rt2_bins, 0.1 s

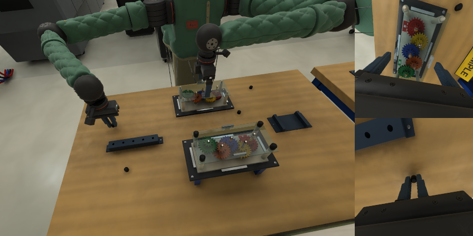R 665 -536 31, 0 0 -100, -4 -100 0, 15. L 607 -107 112, 0 0 -100, 100 -4 0, 110. Camera 1126 -302 587, -61 8 -79, 19 98 -5

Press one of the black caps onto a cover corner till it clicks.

0 124 142 137 128 128 128 255 131 133 132 128 128 114 93
